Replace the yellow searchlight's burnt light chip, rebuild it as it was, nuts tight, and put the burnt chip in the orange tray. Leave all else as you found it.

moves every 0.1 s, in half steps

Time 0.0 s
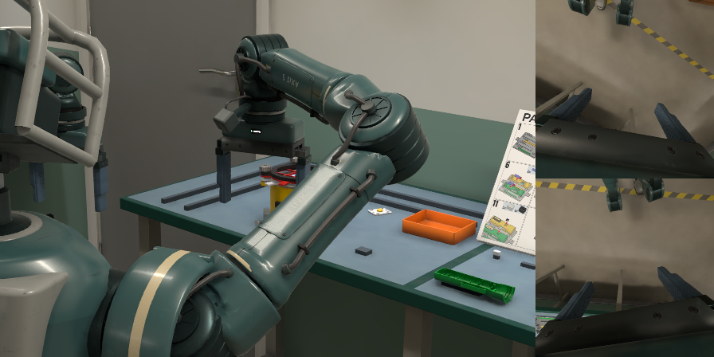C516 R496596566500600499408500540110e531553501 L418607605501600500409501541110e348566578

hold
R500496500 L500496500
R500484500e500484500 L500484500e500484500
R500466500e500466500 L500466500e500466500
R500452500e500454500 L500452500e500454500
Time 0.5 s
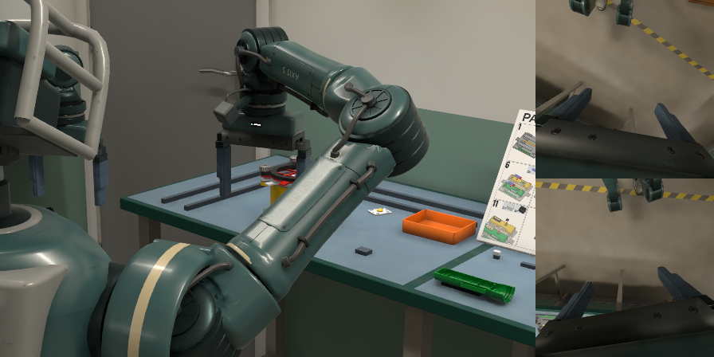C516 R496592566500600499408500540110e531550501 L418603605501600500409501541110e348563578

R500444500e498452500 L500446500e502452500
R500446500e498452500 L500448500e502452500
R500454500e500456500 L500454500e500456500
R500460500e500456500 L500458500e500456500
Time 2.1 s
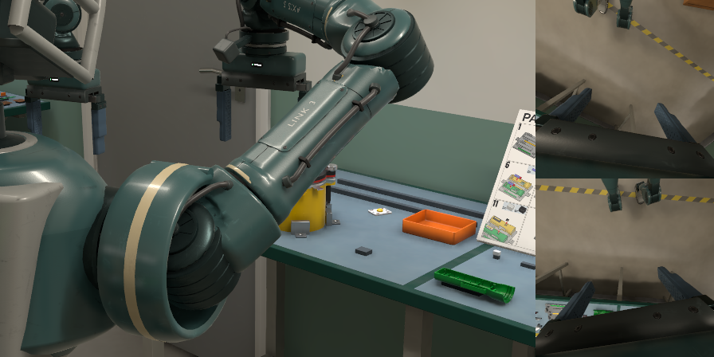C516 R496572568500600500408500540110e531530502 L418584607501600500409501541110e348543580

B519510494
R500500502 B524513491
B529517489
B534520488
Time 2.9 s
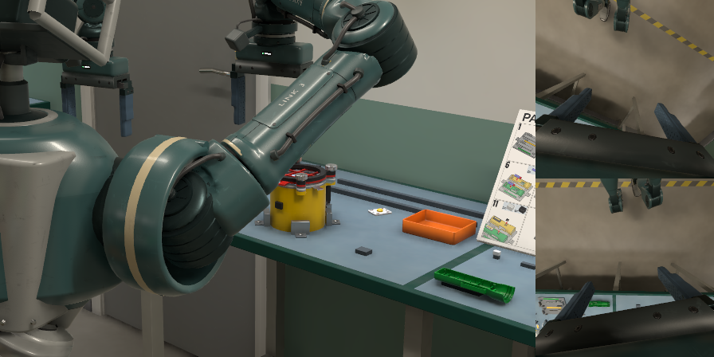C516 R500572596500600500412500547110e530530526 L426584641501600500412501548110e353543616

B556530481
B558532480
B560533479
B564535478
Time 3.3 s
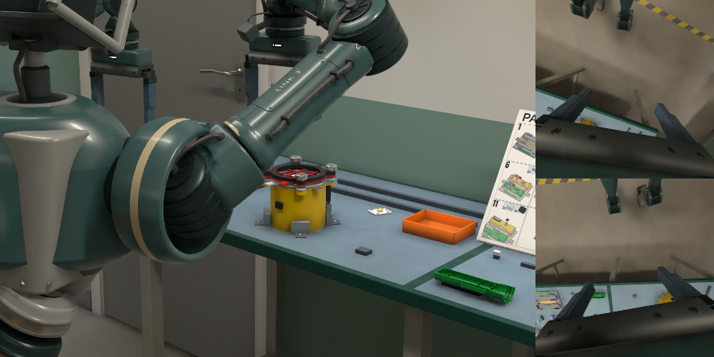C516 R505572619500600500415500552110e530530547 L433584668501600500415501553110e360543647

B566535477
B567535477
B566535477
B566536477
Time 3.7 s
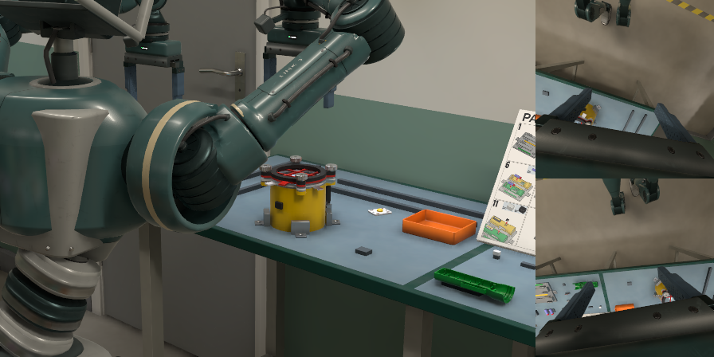C516 R513572645500600499418500558110e533530571 L444584699501600500419501559110e369543683

B565536477
B565535477
B563534478
B561533479
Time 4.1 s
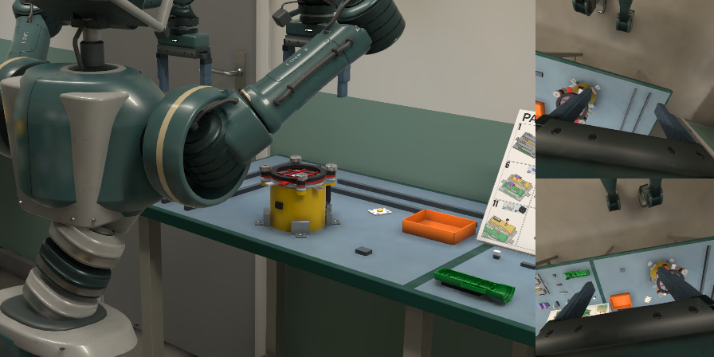C516 R520572667500600499422500562110e537530594 L455584725501600500423501563110e381543717

B557531480
B554529481
B551528482
B548526483
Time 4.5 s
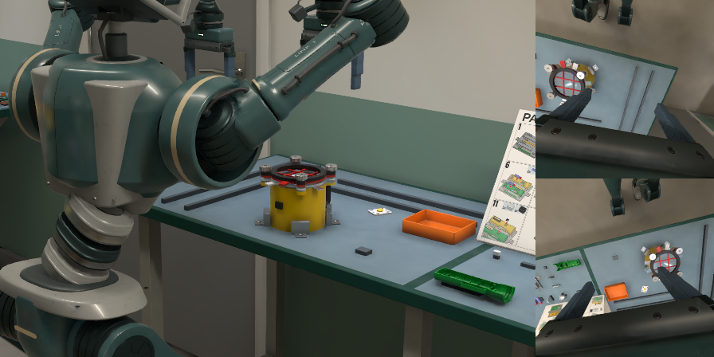C516 R530572690500600499426500567110e541530614 L469584751501600500427501568110e393543745

B544524485
B538521487
B533518489
B528516490
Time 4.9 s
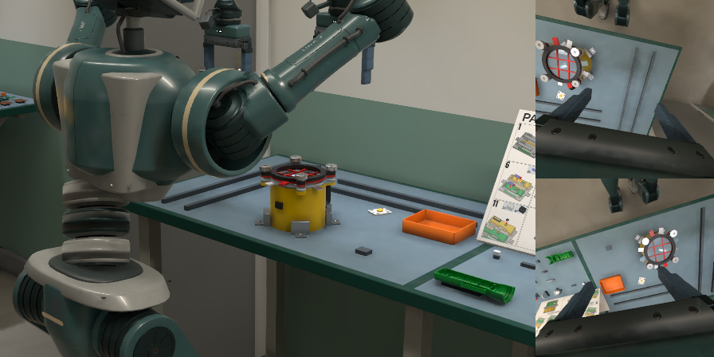C516 R536572703500600499428501570110e545530628 L477584767501600500429501571110e402543765

B523513492
B517509494
B511506496
B505503498
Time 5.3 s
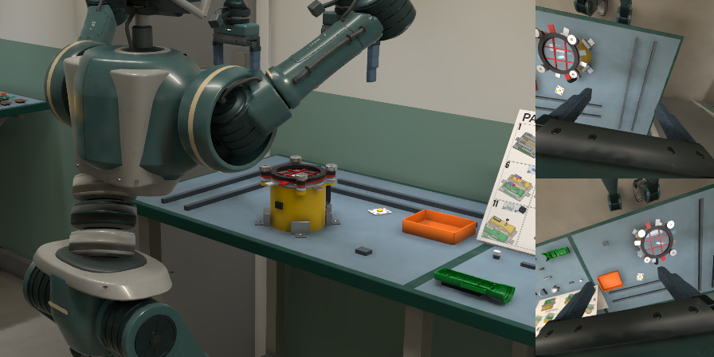C516 R539572709500600499430500571110e547530634 L482584774501600500430501572110e407543774

hold
hold
hold
hold
hold
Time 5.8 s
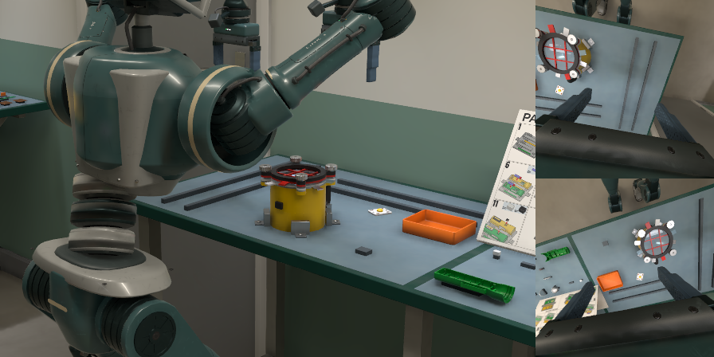C516 R539572709500600499430501571110e547530635 L481584774501600500430501572110e407543775

E498504
E490524
E478554
E467583
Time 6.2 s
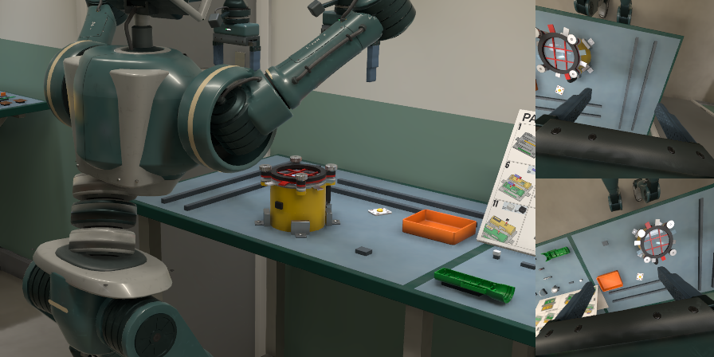C516 R539572709500600499430500571110e547530635 L481584774501600500430501572110e407543775

E462595
E466584
E477555
hold
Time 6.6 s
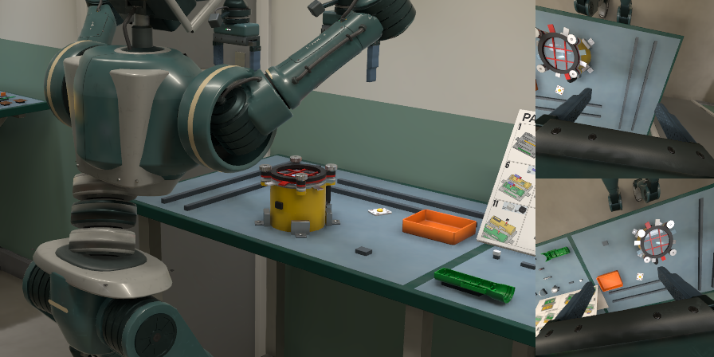C516 R539572709500600499430500571110e547530635 L481584774501600500430501572110e407543775

hold
hold
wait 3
B500500502
B503500512
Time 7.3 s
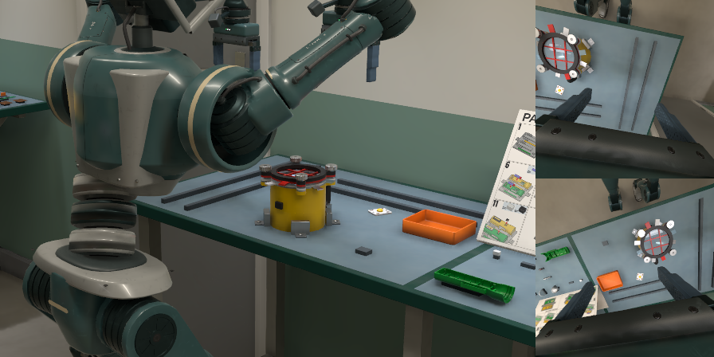C516 R539572709500600499429500571110e547530635 L481584774501600500430501572110e407543775

B507500528
B510500538
B509499535
B505499519
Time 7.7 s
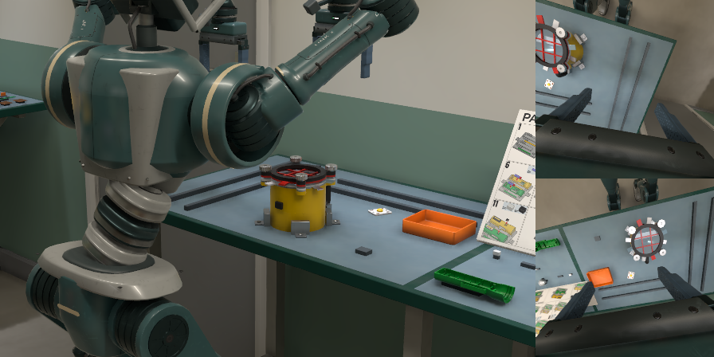C516 R536572721500600499423501564110e551530647 L473584780501600500424501565110e398543774

hold
hold
hold
hold
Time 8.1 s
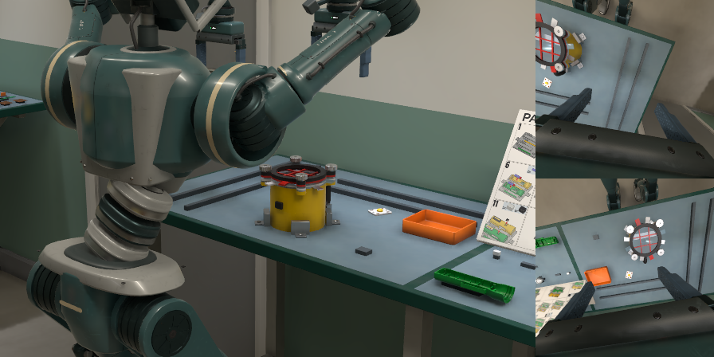C516 R536572721500600499423501564110e551530648 L472584780501600500424501564110e398543774

R510516494500528500460 L505508488500528500500
R521532488500556500460 L512516474500558500500
R528544484500578500460 L517522467500576500500
R533550483500588500460e508502472 L517522467500584500500e515510506
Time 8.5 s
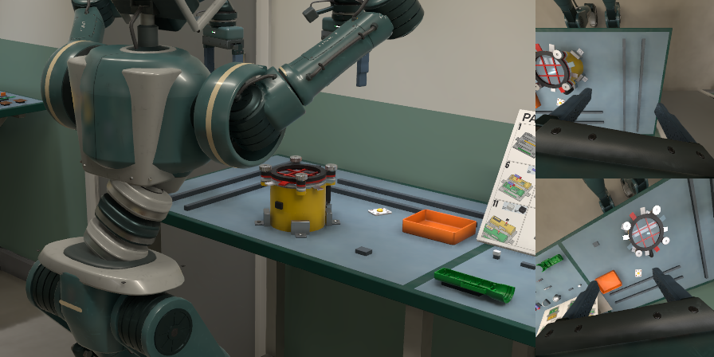C516 R539577720500600499442501582093e553531645 L474586777501600500444501583110e399545775

R533552483500590500460e507500474 L516524466500586500500e517508504
R533552480500592500460e507502474 L519524463500586500500e518512506
R531552481500592500461e508506478 L519524463500586500500e521514506
R533552483500592500500e508506478 L517524465500588500500e521514506
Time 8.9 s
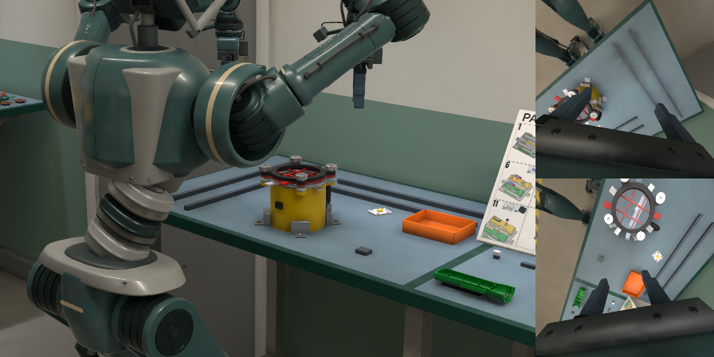C516 R547589715500600499514501599052e555532640 L478592768500600500511500599110e403547776

R533552483502592499500e510512481 L517524465500586500500e521514506
R534552482502594499500e517524480 L517524465500588500500e524516504
R534552482501594502500e525538479 L519524463500588500500e525516505
R534552482501594502500e524538482 L517524465500586500500e527516504
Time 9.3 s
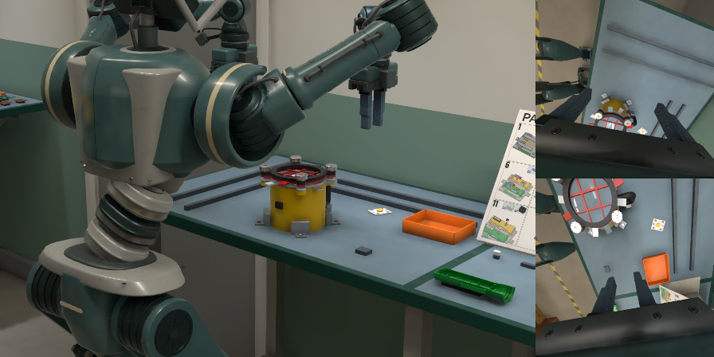C516 R554600711500600500573500569031e558537636 L481597761500600500568500573110e408550777

R534552482500592500500e521538482 L517524465498586501500e527516504
R533552480500592500500e518534485 L517524465500588500500e528516502
R530548483500582500500e518536485 L517524465500588500500e528516500
R524540485500568500500e514528488 L517524465500586500500e528516500
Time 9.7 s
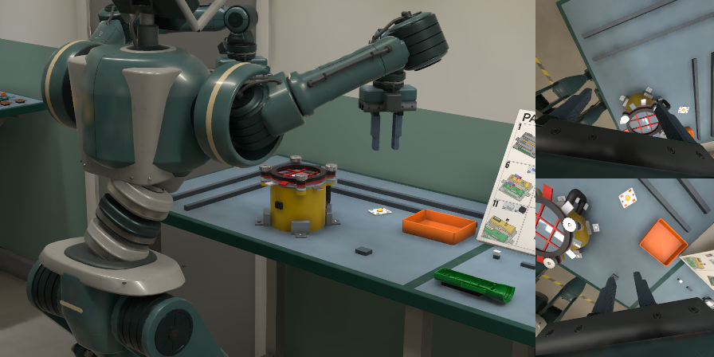C516 R561611708500600500599500512031e562544633 L485602753500600500598500519110e414554777

R514524491500542500500 L517524465500586500500e531520500
R504506499500516500500 L517524465500586500500e533520499
R500500500 L516524463500588500500e531518497
R500498500 L517524465500586500500e533516496
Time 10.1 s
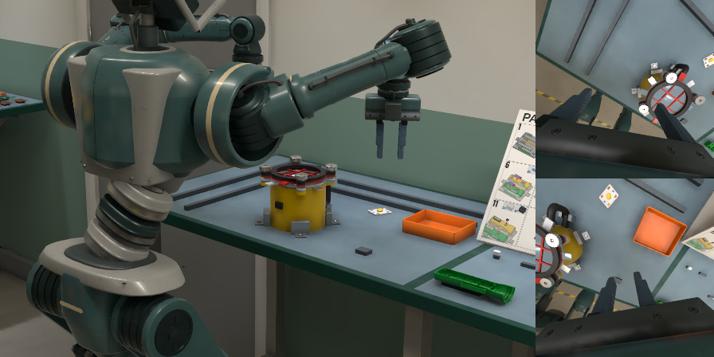C516 R563614707500600500600500492031e563546632 L489607746500600500590500457110e420558777

L517524465498588501500e533518496
L517524465498586501500e535520495
L517524465500586500500e533518493
L517524465500588500500e530514493
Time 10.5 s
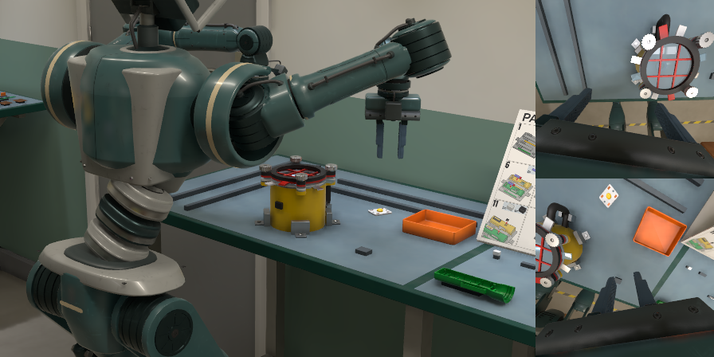C516 R563614707500600500600500493031e563546632 L492612738500600500547500412110e428561776

L517524465500588500500
L517524465500584500500
L516520469500576500500
L512516474498562501500
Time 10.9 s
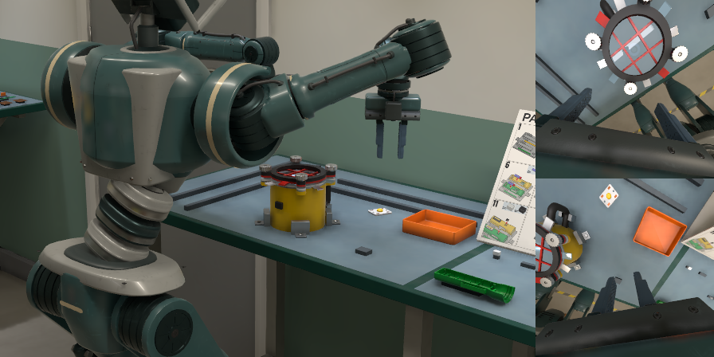C516 R563613707500600500600500493031e563546632 L496617731500600501488501401110e434565774

L508510485499536498500
L503504495499514498500
L500500500500502500500
hold
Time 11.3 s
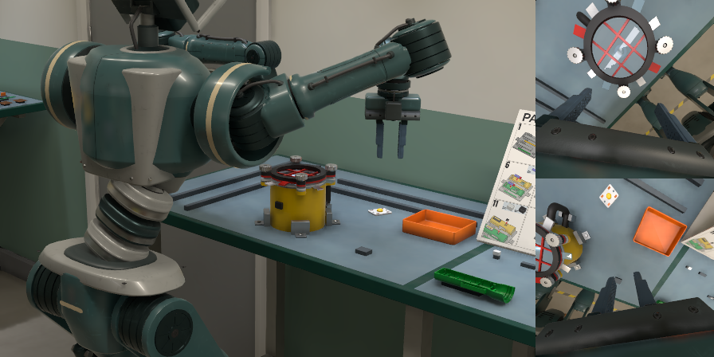C516 R562613707500600500600500493031e563546632 L497618729500600500472500404110e436567773

hold
L507518502500506500460
L511534504500512500460
L508538504500510500460
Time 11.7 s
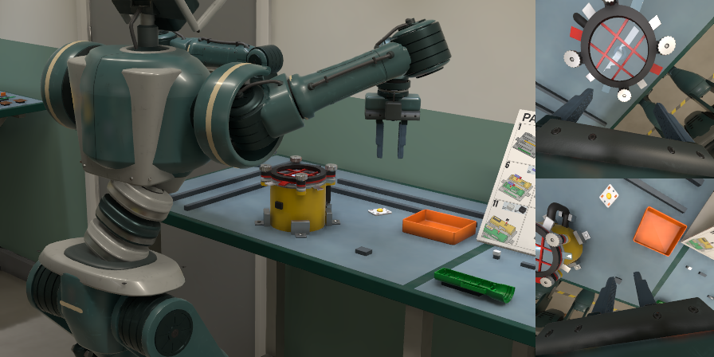C516 R562613707500600500600500493031e563546632 L498622729500600500468500405101e437569773

L503532500500504500460
L500518500500502500460
L500506500500500500460
L500500500500500500460
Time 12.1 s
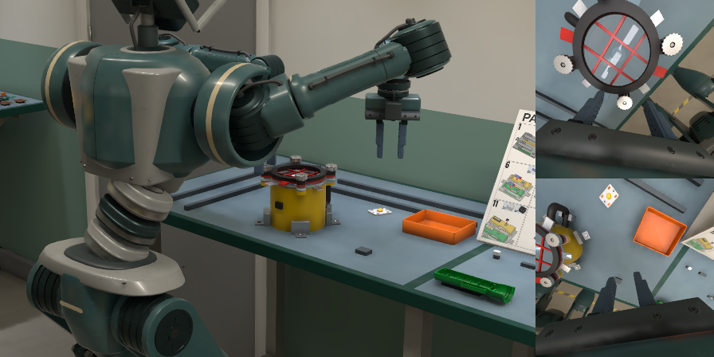C516 R563613707500600500600500493031e563546632 L499626729500600500466500406065e437571773

L500500500500500500467e500494500
Le500492500
hold
hold
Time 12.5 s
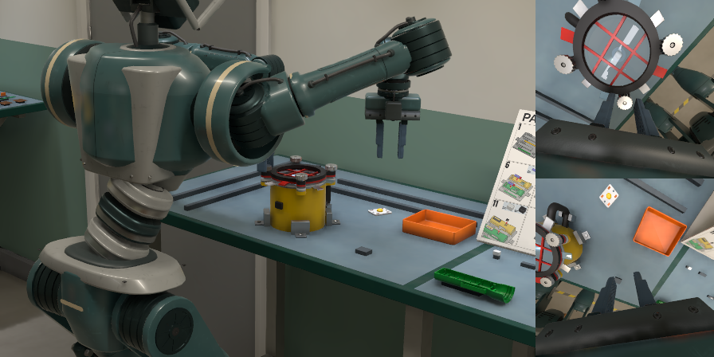C516 R563613707500600500600500493031e563546632 L499626729500600500466500406032e437570773

hold
hold
L500500500500500500468
hold
hold
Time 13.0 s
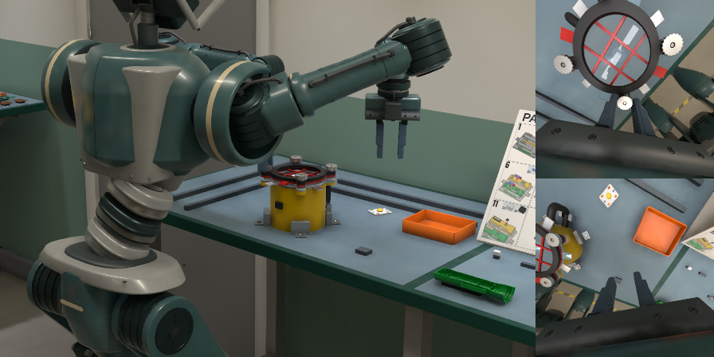C516 R563614707500600500600500493031e563546632 L499626729500600500466500406025e437570773

hold
L500500500500474500500
L500500500499428498500
L500500500499394498500e496492501
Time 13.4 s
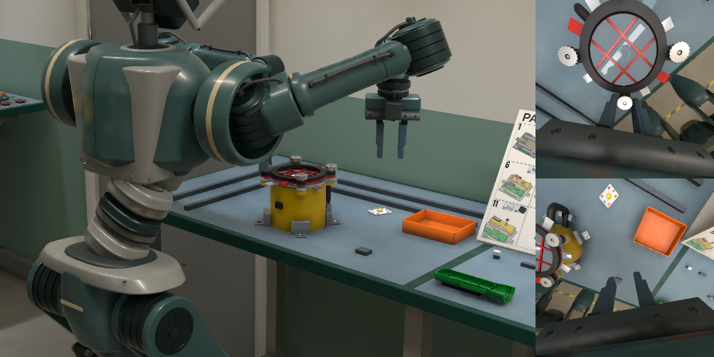C516 R563613707500600500600500493031e563546632 L499626729500600500479500402024e437570773

L500500500500382500500
L500500500500380500500
L500500500502380499500
L501500502502380499500e502494499
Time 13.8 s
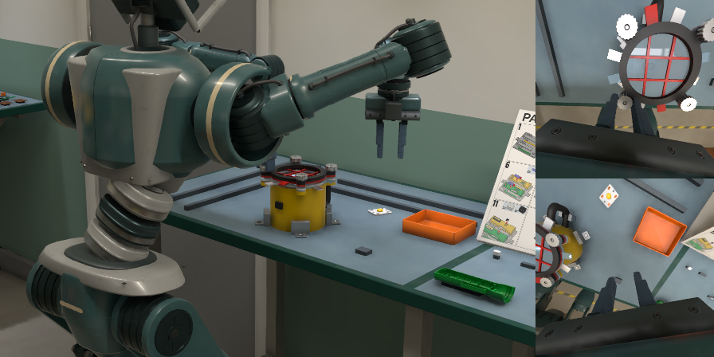C516 R563613707500600500600500493031e563546632 L499626729500600500567500426024e437569773

L501500502500382500500
L501500502500382500500e497486500
L500500500502380499500
L500500500502380499500
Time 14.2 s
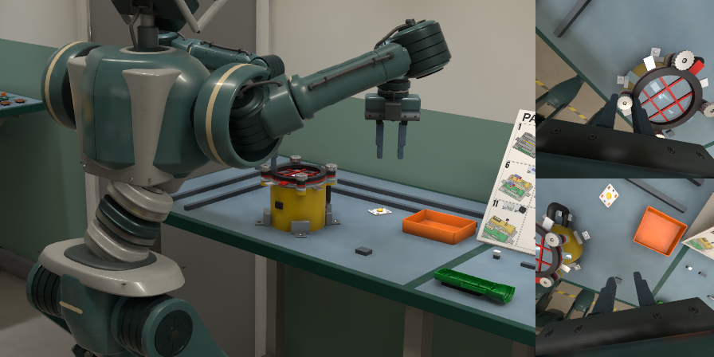C516 R562614707500600500600500493031e563546632 L499626729500600500600500492024e437567773

L500500500502380499500
L500500500500380500500e500492500
L500500500500380500500
L500500500502380499500e499486498
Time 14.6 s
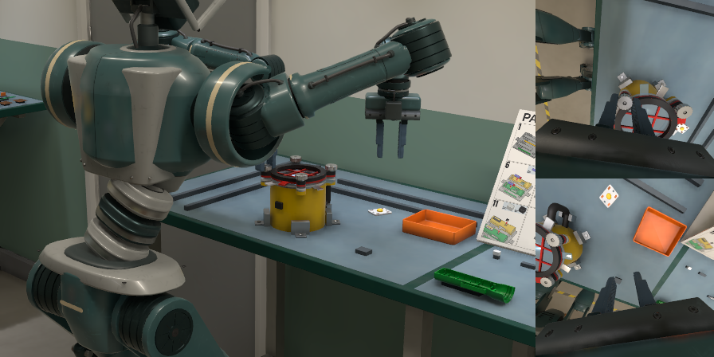C516 R563613707500600500600500493031e563546632 L499626729500600500571500570024e437565773

L498500501502382499500
L498500501502380499500
L498500501502380499500e499486498
L500500500502380499500
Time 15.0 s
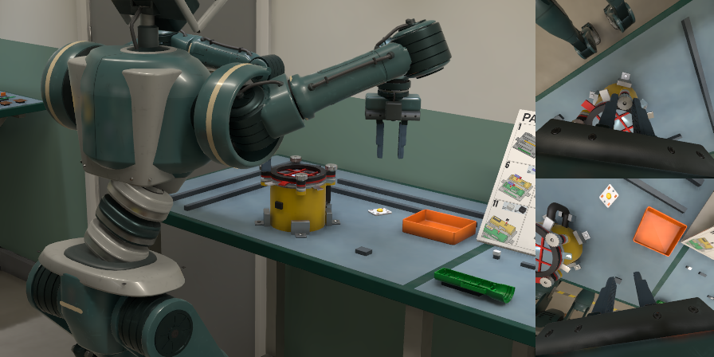C516 R563613707500600500600500493031e563546632 L499626729500600500482500598024e437563772

L500500500500382500500
L500500500500382500500e500486497
L500500500500380500500
L500500500500380500500
